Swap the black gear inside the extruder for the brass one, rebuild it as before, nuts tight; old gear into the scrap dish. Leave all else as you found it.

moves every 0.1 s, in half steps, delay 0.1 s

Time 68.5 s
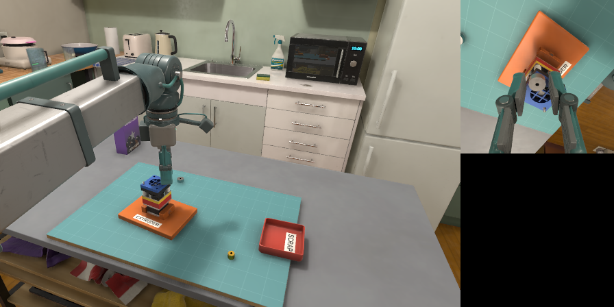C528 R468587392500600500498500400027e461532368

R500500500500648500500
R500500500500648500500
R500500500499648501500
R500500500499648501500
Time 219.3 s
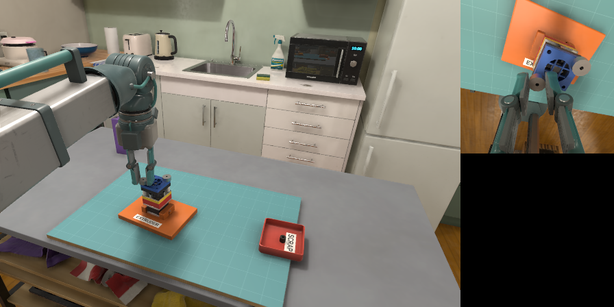C528 R456587388500600500600500497019e450532364

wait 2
R501500499500490500510
R501500499500474500508
R501500499500436500500
R501500499500398500500
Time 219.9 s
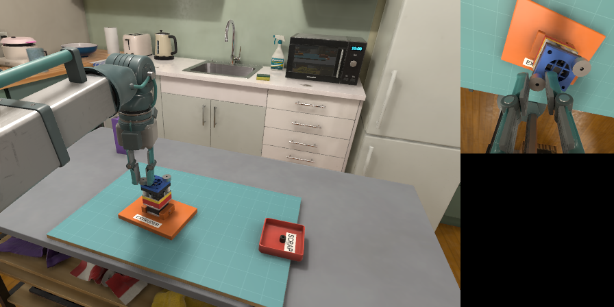C528 R456587388500600500600500501019e450532364

R501500499500370500500
R501500499500356500500
R500500500500352500500
R499500501500352500500
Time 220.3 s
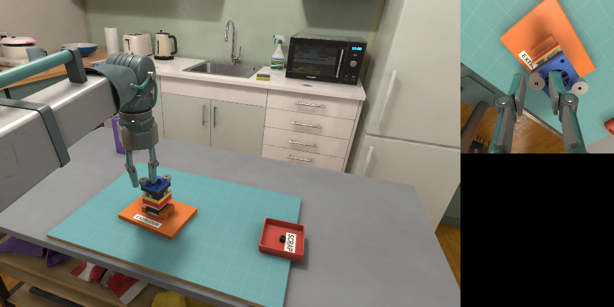C528 R456587388500600500581500559027e450533364

R499500501500352500500
R500500500500352500500
R500500500500352500500
R500500500500352500500
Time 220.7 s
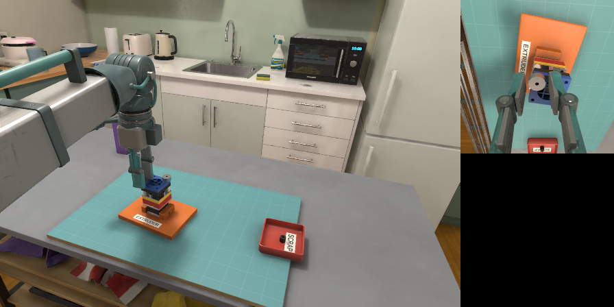C528 R456587388500600500511500599027e450533364

R500500500500352500500
R500500500500352500500
R500500500500352500500
R500500500500352500500
